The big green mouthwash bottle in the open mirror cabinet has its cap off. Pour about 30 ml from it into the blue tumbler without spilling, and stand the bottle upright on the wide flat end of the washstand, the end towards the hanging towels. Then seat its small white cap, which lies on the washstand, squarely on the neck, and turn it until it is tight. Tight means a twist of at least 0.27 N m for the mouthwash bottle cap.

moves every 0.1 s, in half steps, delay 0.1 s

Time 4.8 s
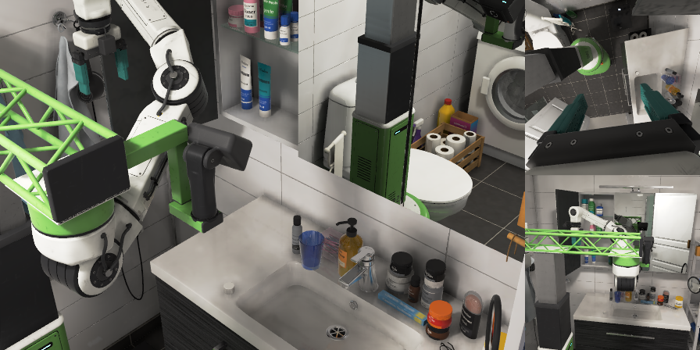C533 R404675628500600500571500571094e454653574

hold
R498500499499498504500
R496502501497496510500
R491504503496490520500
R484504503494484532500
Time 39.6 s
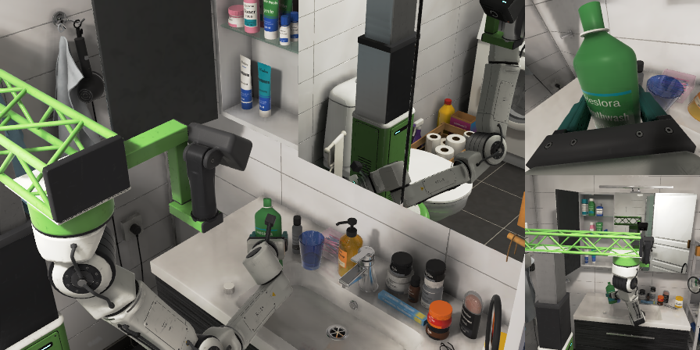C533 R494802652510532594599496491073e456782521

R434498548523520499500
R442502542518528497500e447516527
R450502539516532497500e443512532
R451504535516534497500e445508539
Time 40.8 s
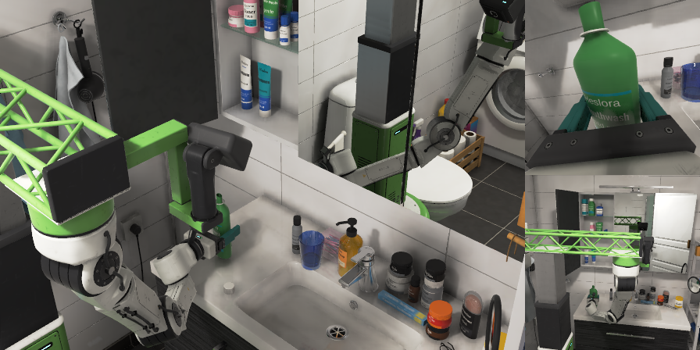C533 R466808673563500578578500437073e432781548

R499518502500504500500
R500512500500502500500
R499506502
R500504500
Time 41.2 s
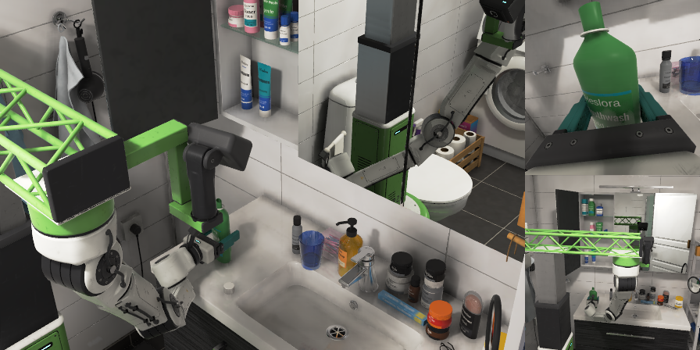C533 R466812673565500576576500435073e431779552

hold
hold
R498502499500500500520
hold
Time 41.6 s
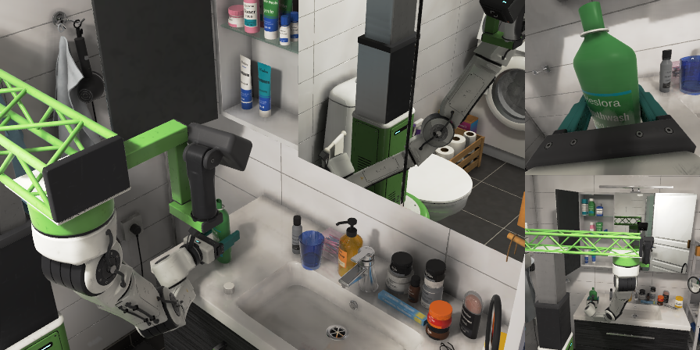C533 R466812673565500576576500435073e431779553

hold
hold
hold
R500500500
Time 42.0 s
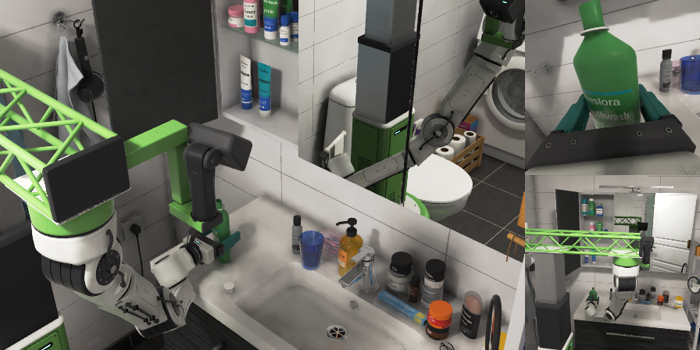C533 R465812673565500576576500435084e431779553

hold
hold
hold
hold
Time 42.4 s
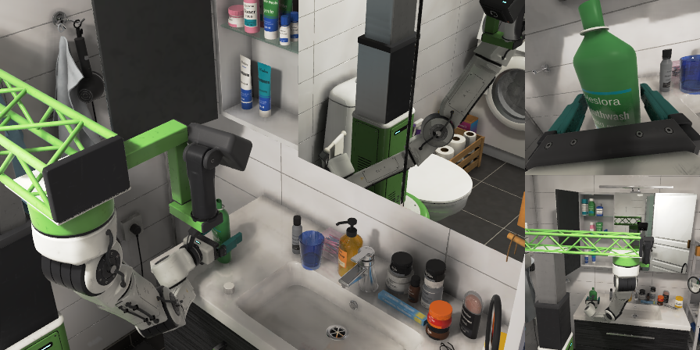C533 R466812673565500576576500435093e431779553

R494496492
R487494483
R476492469
R469488461497498501500
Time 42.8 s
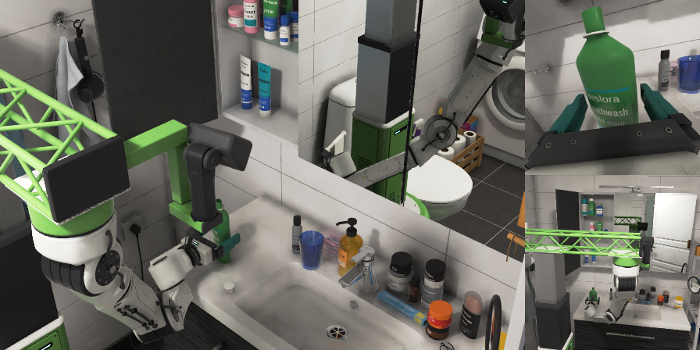C533 R464812671565500576576500435093e430781550

R470488455494494504500
R477488455489490507500
R487492460484486510500
R498494468480482510500
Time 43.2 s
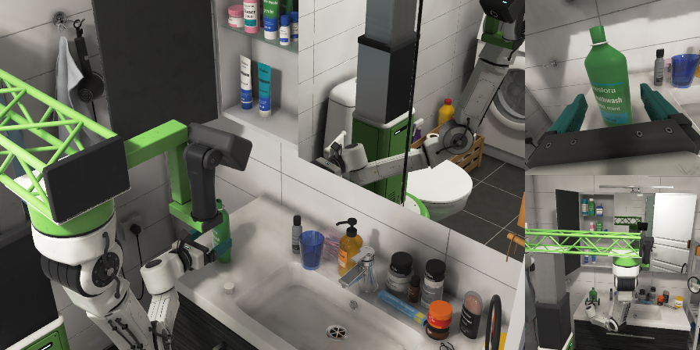C533 R458809662560508579580500440093e426788536

R504496474479480512500
R508496475479480512500
R507496477479482512500
R509500478477486514500
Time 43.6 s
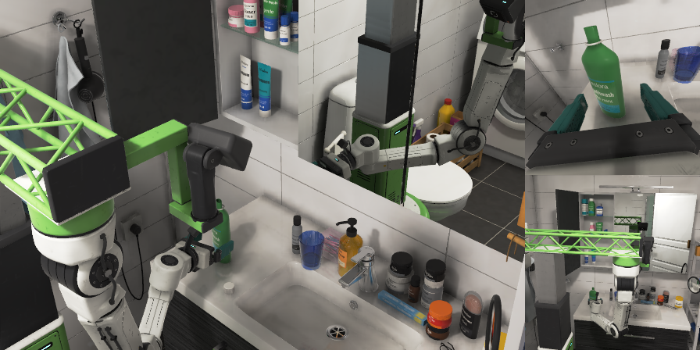C533 R459809656547525585588499452093e421792525

R507504479474492515496
R507508479472496516500
R509510480469500517491
R509510480467502517500
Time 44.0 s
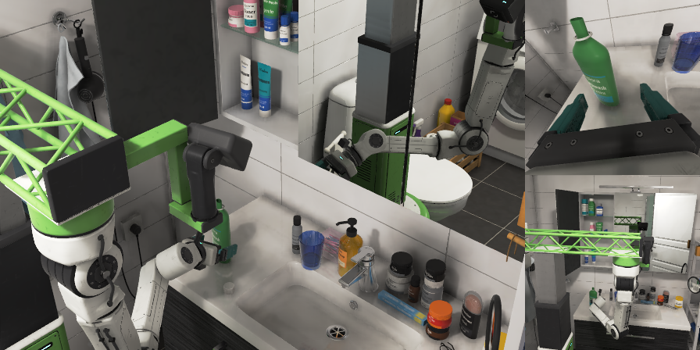C533 R461809651538545581590501457088e420792523

R509510480467504517496
R510510480467504519500
R510510480467504519496
R510508480467506517500
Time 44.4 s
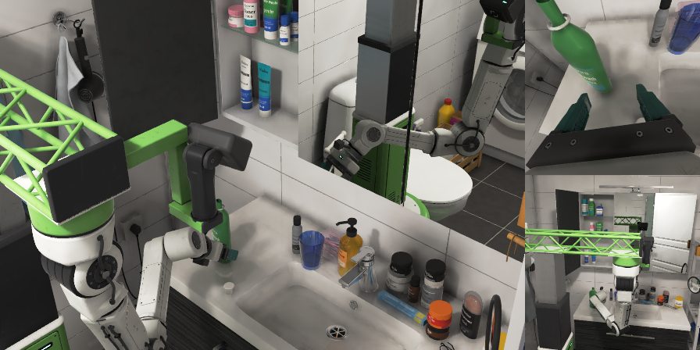C533 R463812647532567566589503454077e425791527

R509508478467506517496
R509508478467506519500e525482540
R511506478467506519496
R509506478469504517500
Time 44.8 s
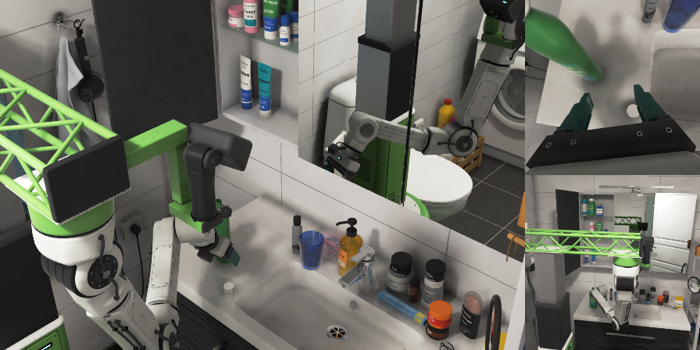C533 R465814642524585547586503450069e431788535

R509506478469504517496
R507506477467506517500
R509504478467506517496
R510504476467504519500
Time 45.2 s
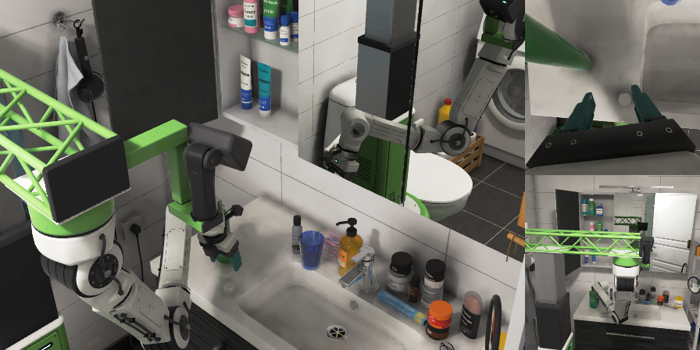C533 R466815638514596526584502446061e437783543

R507502477469504517497
R504500480474504515500
R505500485479504512500
R505500491485502508500
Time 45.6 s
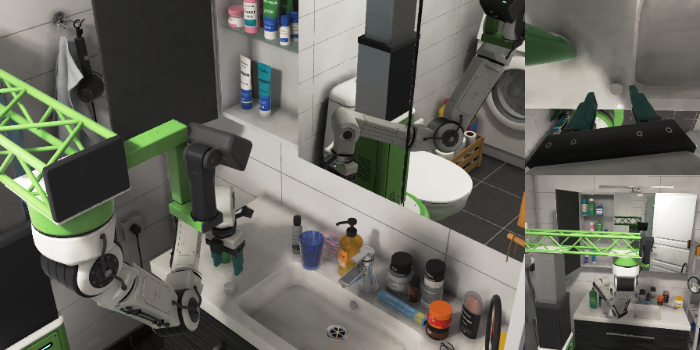C533 R468816633503600506582501443057e442777550

R502500494492502504500
R499500497497500501500
R500500500
hold
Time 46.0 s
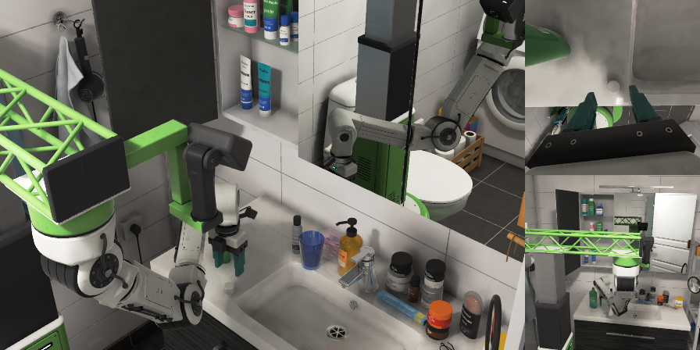C533 R468816632500600500582500443057e443775553

hold
R498506499500500500497
R499514497500500500493
R497528495
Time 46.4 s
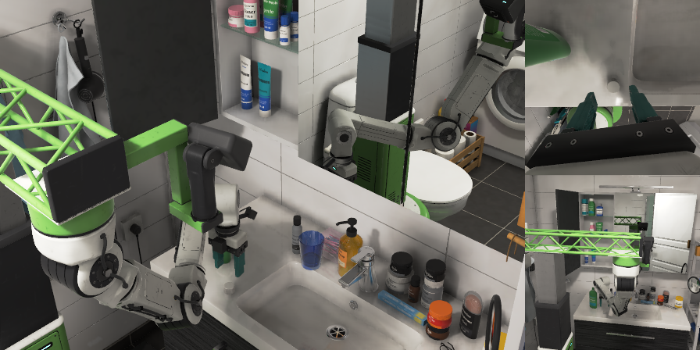C533 R468817632500600500582500443057e443775553

R497540495500500500489
R497548495
R497548495500500500492
R497544497
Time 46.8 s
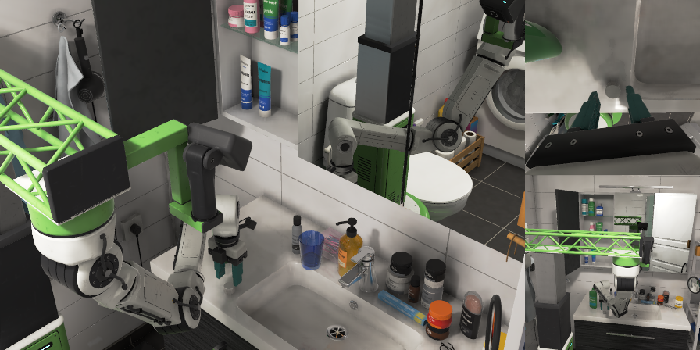C533 R468825631500600500582500443045e442776551

R499534497
R500522500
R501514498
hold
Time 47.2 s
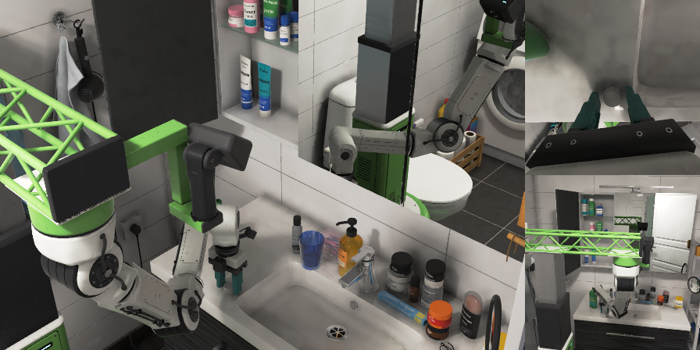C533 R467832631500600500582500443045e442777550

hold
hold
R500498500500500500460
R500500500500500500460
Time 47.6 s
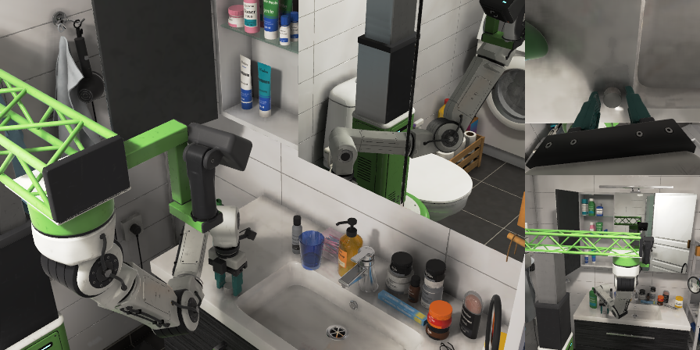C533 R467832631500600500582500443045e442777550

R500500500500500500460
hold
hold
R500498500500500500464
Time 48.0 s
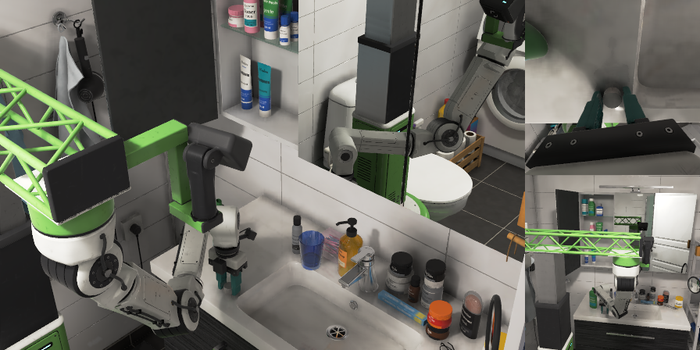C533 R467832631500600500582500443032e442777550

hold
hold
hold
hold
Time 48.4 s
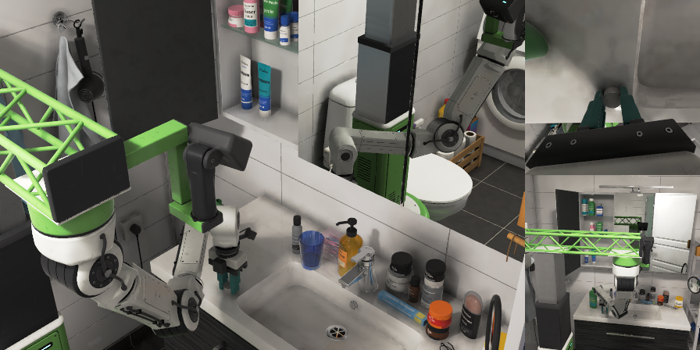C533 R467832631500600500582500443028e442777550

hold
hold
R500490500e492500504
R501476503500502500500
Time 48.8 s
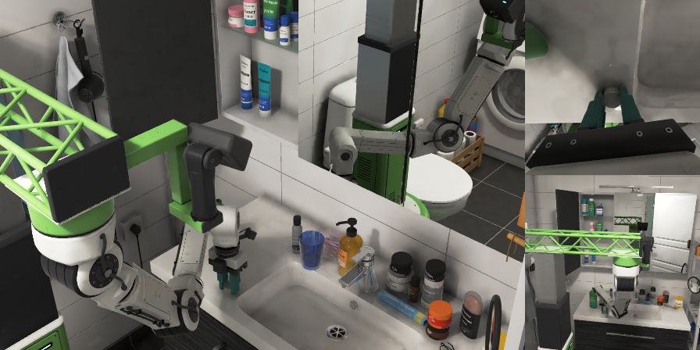C533 R467832631500600500582500443028e442777550

R506456508501504498500
R514438515503506499500
R524422524504510499500
R531410533506514500500
